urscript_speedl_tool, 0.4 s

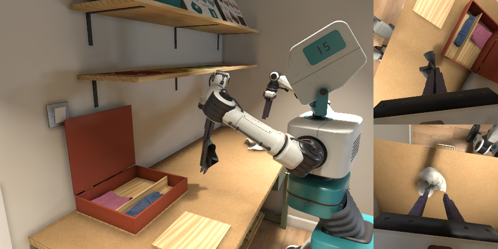R 499 375 1673, -15 98 9, -50 0 -87, 50. L 86 343 1131, -22 98 -1, -97 -22 -11, 3. Base. Camera 596, 0 25 97, 100 1 0

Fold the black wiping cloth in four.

speedl(in_tool([0.000, 0.000, 0.000, 0.00, 0.00, 0.00]), a=5) # right
rq_move(155) # right
speedl(in_tool([-0.061, -0.103, -0.003, 0.12, 0.07, -0.41]), a=5) # left
rq_move(247) # left
set_base([0.000, 0.000, 0.000])
